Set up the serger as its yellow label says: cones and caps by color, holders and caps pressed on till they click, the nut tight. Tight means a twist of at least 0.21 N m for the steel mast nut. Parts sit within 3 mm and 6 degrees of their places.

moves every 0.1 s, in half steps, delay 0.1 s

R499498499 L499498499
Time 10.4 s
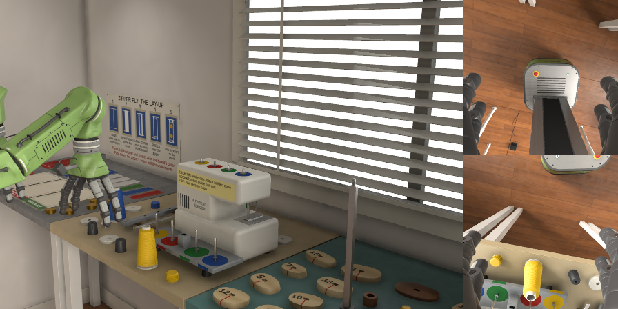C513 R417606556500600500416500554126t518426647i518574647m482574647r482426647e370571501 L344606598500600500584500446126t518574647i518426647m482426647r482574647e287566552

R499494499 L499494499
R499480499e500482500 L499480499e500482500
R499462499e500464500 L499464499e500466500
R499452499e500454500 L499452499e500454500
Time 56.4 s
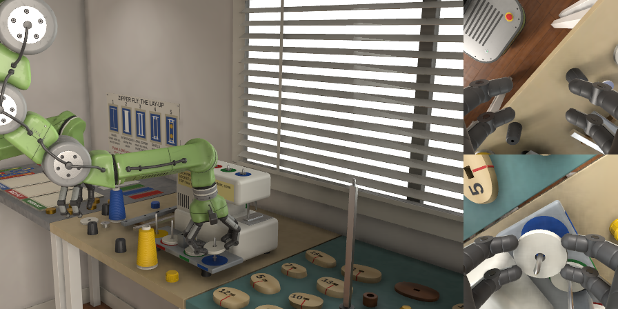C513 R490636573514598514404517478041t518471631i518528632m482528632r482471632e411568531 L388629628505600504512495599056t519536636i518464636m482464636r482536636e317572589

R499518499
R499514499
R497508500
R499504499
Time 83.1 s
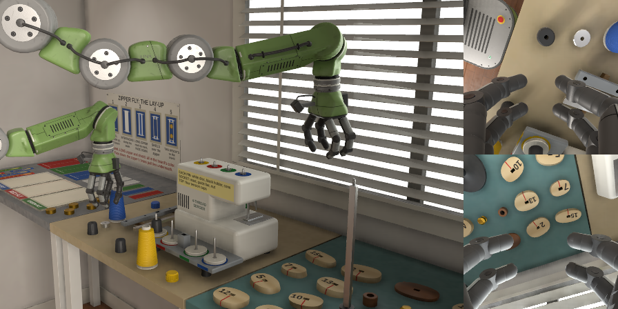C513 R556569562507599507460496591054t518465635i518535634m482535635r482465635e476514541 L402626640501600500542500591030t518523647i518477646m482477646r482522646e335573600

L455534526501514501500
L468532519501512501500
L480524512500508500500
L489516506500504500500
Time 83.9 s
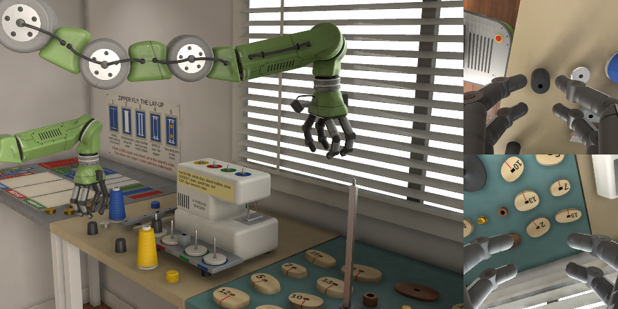C513 R556569562507599507460496591054t518465635i518535634m482535635r482465635e476514541 L393635645500600500552500585030t518523647i518477646m482477646r482522646e332574598

L499512499t500498500i500502500m500502500r500498500
L499526499t500495498i500507498m500507498r500493498
L499536501t500498500i500502500m500502500r500498500
L497540500501500499500t500500501i500500501m500499501r500501501
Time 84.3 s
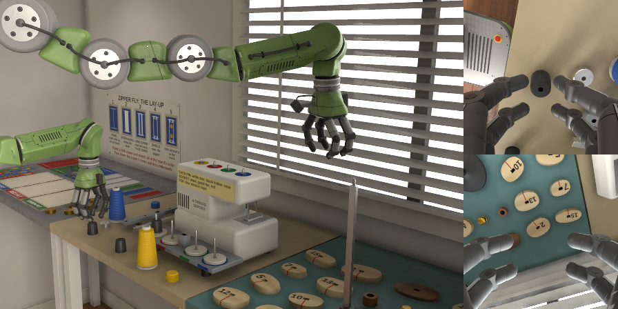C513 R556569562507599507460496591054t518465635i518535634m482535635r482465635e476514541 L393640645500600500552500585022t518520646i518481645m482481645r482518645e332575598

L497532500t500502501m500497501
L497518500
L497508500r500501500
hold
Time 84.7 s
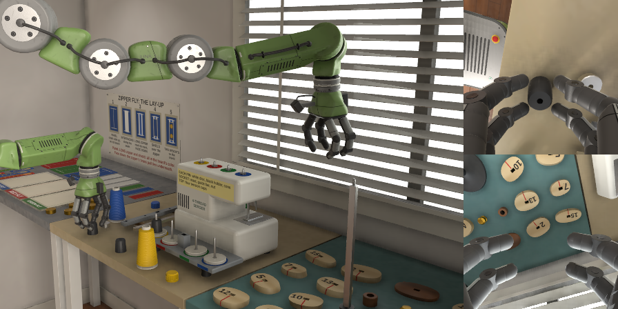C513 R556569562507599507460496591054t518465635i518535634m482535635r482465635e476514541 L393645645500600500552500585027t518521647i518479647m482479646r482521647e332576598

hold
L497502500t500497500i500504500m500502500r500497500
L497504500t500495500i500506500m500505500r500495500
L496504499499500501500t500495500i500506500r500495500
Lt500495500i500506500m500505500r500495500
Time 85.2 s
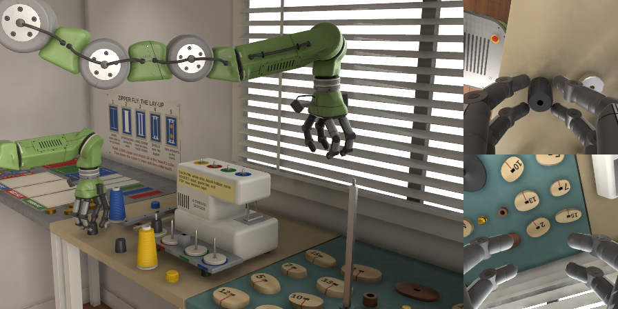C513 R556569562507599507460496591054t518465635i518535634m482535635r482465635e476514541 L393645645500600500552500585019t518518647i518482647m482481646r482518647e332576598

L497500500t500495500i500506500m500505500r500495500
Lt500495500i500506499m500505500r500495500
Lt500495500m500505500r500495500
L497500500t500499500m500501500r500499500
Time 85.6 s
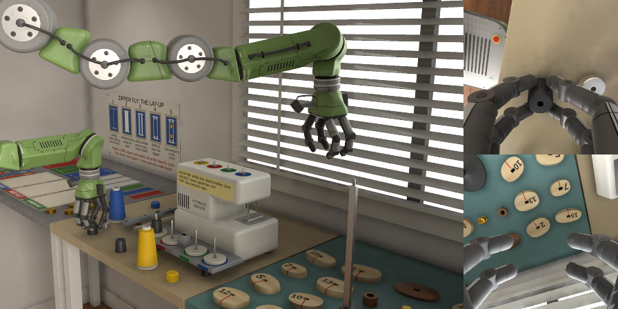C513 R556569562507599507460496591054t518465635i518535634m482535635r482465635e476514541 L393646645499600500552500585007t518512647i518489647m482486647r482513647e332576598

Lt500497499i500506498m500505498r500494498
Lt500494497i500511495m500510495r500489495
L499496499t500492496i500513494m500512494r500487494
L499492499m500511495
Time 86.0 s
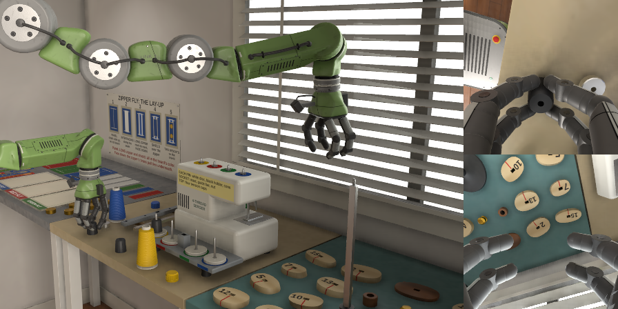C513 R556569562507599507460496591054t518465635i518535634m482535635r482465635e476514541 L393646645499600500552500585000t518508645i518494645m482490645r482511646e332576598

L497484500t500496498i500508497m500508497r500490496
L497478500i500507498m500507498r500491497
L499468499
L498458496
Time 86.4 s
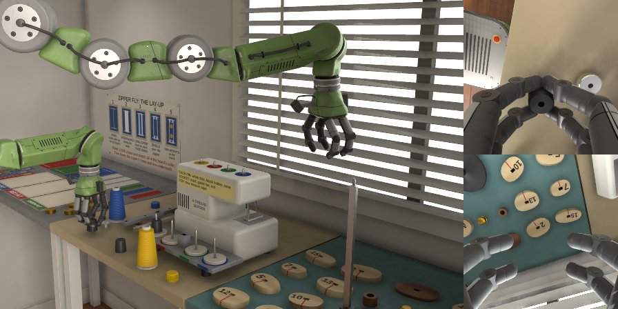C513 R556569562507599507460496591054t518465635i518535634m482535635r482465635e476514541 L393642645500600500552500585000t519508645i518494645m482491645r482510646e332576598

L500452486500502500500
L499452472500504500500i500508497m500508497r500490496
L500460453500506500500t500495498i500509496m500510496r500489495
L500474436500508500500t500494497i500511495m500511495r500487494
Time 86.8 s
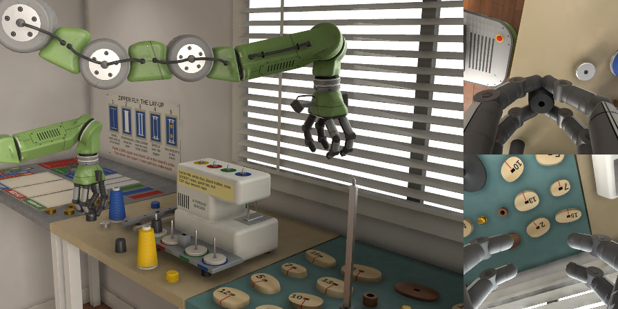C513 R556569562507599507460496591054t518465635i518535634m482535635r482465635e476514541 L393632641500600500554500584000t519508645i518495645m482491645r482510646e329574596

L501486424500508500500t500493497m500511495r500486494
L501494421497510500500
L501500426497510500500
L503502436499508499500
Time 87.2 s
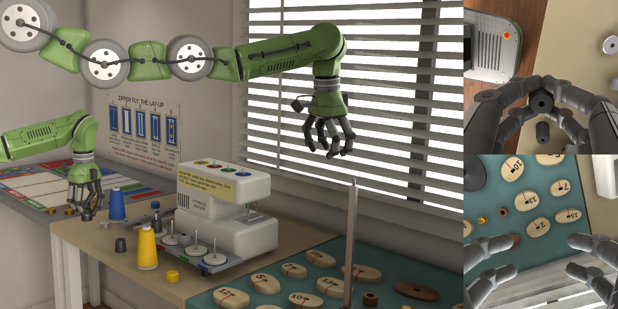C513 R556569562507599507460496591054t518465635i518535634m482535635r482465635e476514541 L394629624500600500560500580000t519507645i518495645m482491645r482510646e323573593

L502502449
L499502460497504500500t499495498i500509496m500509496r500489495
L498502473t499496499i500507497m500507497r500490496
L498500484500502500500t500497499r500491497
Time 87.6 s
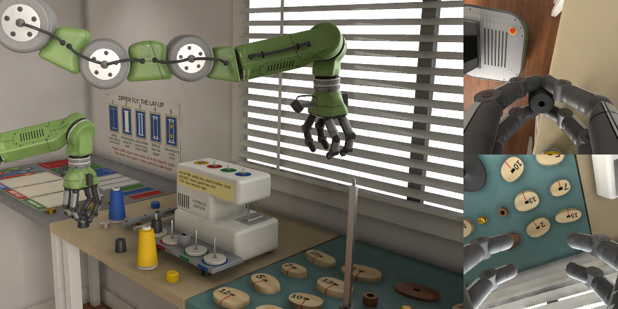C513 R556569562507599507460496591054t518465635i518535634m482535635r482465635e476514541 L395630614500600500563500578000t519507645i518495645m482491645r482510646e320573593

Lr500491496
hold
L497498500499500499500
hold
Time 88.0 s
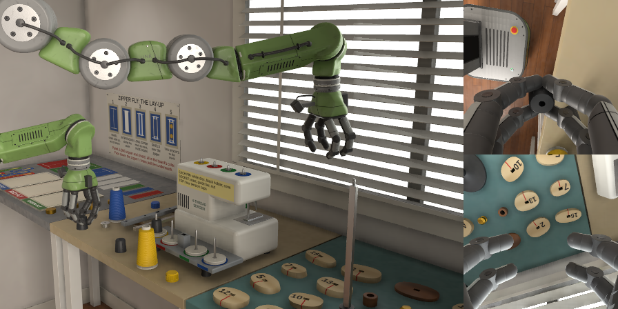C513 R556569562507599507460496591054t518465635i518535634m482535635r482465635e476514541 L395630612500600500563500578000t519508645i518495645m482491645r482510646e320573593

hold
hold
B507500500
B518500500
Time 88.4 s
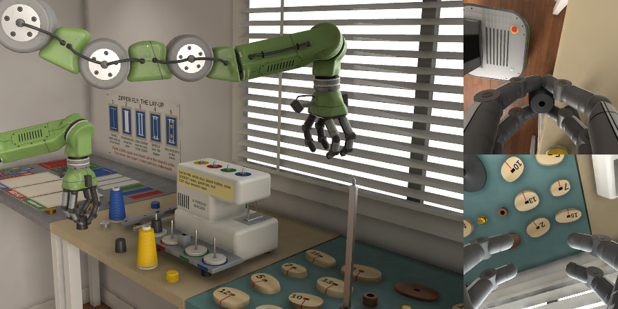C513 R556569562508599508460496591054t518465635i518535634m482535635r482465635e477514542 L395629613500600500563500578000t519508645i518495645m482491645r482510646e321573594

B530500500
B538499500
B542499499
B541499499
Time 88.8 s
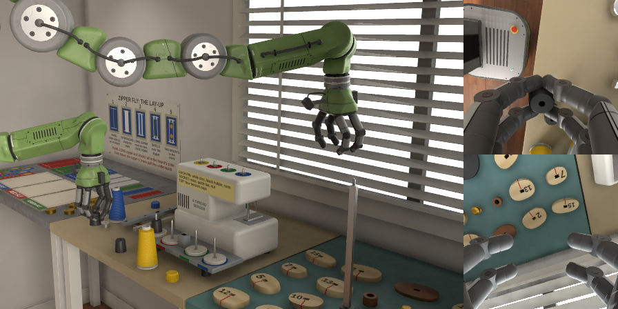C513 R568569573508599507460496591054t518465635i518535634m482535635r482465635e488514552 L407630623500600500563500578000t519508645i518495645m482491645r482510646e332574604

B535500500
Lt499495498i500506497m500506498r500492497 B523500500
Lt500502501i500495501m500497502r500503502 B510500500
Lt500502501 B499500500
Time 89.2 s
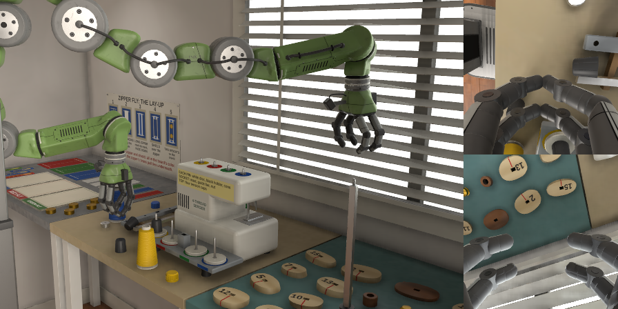C513 R578570581507600507460497591054t518465635i518535634m482535635r482465635e495514559 L416630632500600499563501578000t518508645i518495645m482493644r482507645e339573612

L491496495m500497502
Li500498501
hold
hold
